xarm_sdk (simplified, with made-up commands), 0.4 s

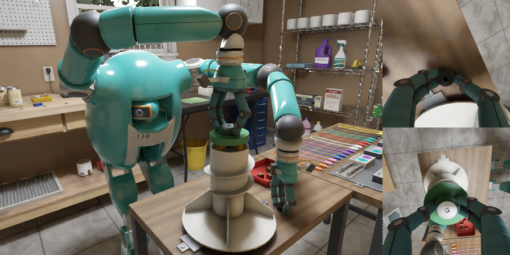R 553 6 279, -1 0 -100, -100 0 1, 39, tips 0 -28 145, 12 27 146, -12 29 146. L 603 177 20, -1 0 -100, 86 -52 -1, 27, tips 0 23 146, 12 -23 146, -12 -21 147. Base. Camera 993 -393 459, -80 53 -29, 56 83 -3
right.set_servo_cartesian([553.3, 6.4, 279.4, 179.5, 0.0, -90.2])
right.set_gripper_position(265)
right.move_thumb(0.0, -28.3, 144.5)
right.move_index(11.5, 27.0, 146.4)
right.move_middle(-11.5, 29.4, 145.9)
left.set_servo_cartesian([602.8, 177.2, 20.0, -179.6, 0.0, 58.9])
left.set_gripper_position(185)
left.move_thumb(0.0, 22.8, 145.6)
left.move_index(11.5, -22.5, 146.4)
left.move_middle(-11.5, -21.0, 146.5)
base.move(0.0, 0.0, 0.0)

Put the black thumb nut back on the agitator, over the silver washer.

right.set_servo_cartesian([554.1, 5.2, 277.9, 179.5, 0.0, -90.2])
right.set_gripper_position(162)
right.move_thumb(0.0, -2.9, 135.5)
right.move_index(11.5, 10.8, 142.3)
right.move_middle(-11.5, 7.1, 138.9)
left.set_servo_cartesian([602.9, 177.2, 20.4, -179.6, 0.0, 58.9])
left.set_gripper_position(51)
left.move_thumb(0.0, 2.7, 137.7)
left.move_index(11.5, -8.6, 141.5)
left.move_middle(-11.5, -6.0, 141.6)
base.move(0.0, -0.1, 0.0)
